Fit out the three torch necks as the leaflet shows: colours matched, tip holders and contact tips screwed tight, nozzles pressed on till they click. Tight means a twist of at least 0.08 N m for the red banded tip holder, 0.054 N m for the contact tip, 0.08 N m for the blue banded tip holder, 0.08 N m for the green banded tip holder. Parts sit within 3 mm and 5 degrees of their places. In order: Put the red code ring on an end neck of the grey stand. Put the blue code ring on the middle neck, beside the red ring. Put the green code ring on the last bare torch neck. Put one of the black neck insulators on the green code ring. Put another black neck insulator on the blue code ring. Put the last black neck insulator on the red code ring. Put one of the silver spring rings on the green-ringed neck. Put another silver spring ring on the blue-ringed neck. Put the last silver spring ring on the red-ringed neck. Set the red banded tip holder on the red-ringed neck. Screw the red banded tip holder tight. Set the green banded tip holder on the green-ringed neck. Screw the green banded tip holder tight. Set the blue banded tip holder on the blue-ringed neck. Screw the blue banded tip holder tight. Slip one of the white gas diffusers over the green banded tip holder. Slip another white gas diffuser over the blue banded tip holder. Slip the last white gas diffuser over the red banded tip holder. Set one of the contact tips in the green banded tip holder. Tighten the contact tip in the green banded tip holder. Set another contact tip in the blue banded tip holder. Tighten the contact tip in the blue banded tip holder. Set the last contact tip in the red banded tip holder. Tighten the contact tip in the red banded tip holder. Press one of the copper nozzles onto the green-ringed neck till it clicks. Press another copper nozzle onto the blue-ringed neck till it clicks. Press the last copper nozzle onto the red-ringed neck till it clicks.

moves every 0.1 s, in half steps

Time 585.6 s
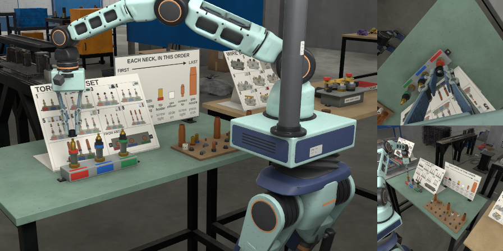C516 R413603609500600500401500483019e493509584

hold
hold
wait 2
R501510502
R501520502
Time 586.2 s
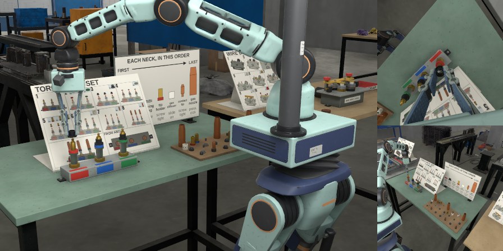C516 R413604610500600500401500483019e493510584

R500528500
R500532500
R500536500
R500536500
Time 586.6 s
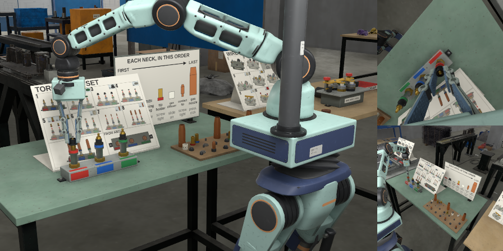C516 R413611610500600500401500483019e492513584

R500524500
R500514500
R500504500
hold
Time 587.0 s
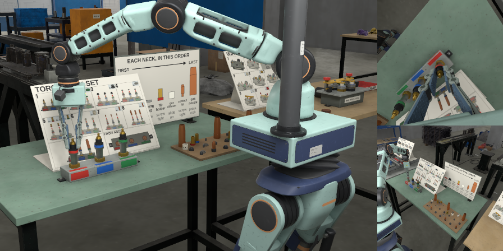C516 R413615610500600500401500483019e491514584

hold
R500500500500500500510
hold
hold
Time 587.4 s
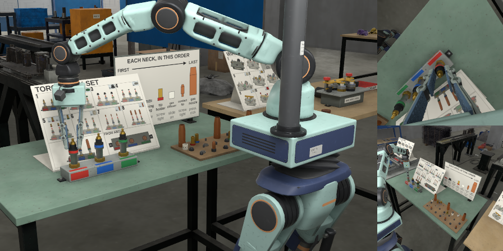C516 R413615610500600500401500483030e491514584

hold
R500492500
R500476500
R505460503500502500500
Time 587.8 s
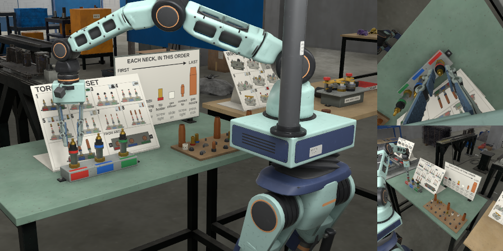C516 R413611610500600500401500483029e491513584

R515448508500504500500
R540452522500506500500
R569462536500510500500
R591478548499512498500
